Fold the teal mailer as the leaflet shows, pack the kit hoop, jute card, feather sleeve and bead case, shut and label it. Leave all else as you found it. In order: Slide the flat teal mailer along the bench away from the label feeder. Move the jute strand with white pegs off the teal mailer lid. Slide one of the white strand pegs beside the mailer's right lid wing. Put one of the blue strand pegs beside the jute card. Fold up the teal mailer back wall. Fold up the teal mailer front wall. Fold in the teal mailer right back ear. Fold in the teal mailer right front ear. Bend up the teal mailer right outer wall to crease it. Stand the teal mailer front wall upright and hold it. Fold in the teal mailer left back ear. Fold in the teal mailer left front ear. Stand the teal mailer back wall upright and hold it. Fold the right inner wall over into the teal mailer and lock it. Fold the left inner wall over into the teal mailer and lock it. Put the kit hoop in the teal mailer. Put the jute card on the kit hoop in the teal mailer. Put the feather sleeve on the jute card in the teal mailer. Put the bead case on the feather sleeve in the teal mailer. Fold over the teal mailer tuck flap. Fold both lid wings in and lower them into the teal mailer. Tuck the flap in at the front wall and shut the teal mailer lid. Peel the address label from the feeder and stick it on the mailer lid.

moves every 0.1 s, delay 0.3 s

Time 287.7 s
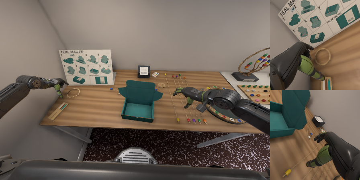C550 R574618333492599515453483587082t515498625i524595626m506595626r490540566l479539560e635569244 L371628359500600502511502401071t515512623i515395624m506456575r490460566l478461560e374570258 E502550

L500505500t500484499i500513501
L500507500t500485495i500515495
L499506499t500488488i500514487
L499505499500499500500t501489484i501513483
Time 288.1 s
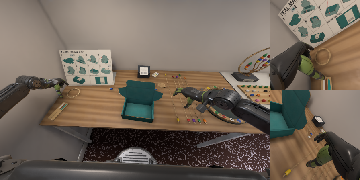C550 R574618333492599515453483587082t515498625i524595626m506595626r490540566l479539560e635569245 L371629359499600502511502401059t515503624i515402625m506456575r490460566l478461560e374571259 E502550

L499505499t501491489i501509490
L500506499t500496497i500502500m500500499r500500499
L500506499t500498498i500502499
Lt499500500i500501498
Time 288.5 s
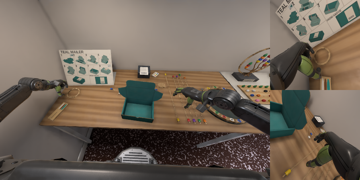C550 R574618333492599515453483587082t515498625i524595626m506595626r490540566l479539560e635569245 L371632359500600502511502401032t516486611i516421610m506456575r490460566l478461560e374572259 E502550

Lt500497499i501504496m500500497r500500498l501499498
Lt500499499i500500499m500500501r501500500l501500500
Lt501497498i500501499m500500501
Lt501500499i500499500r500500501l500500501
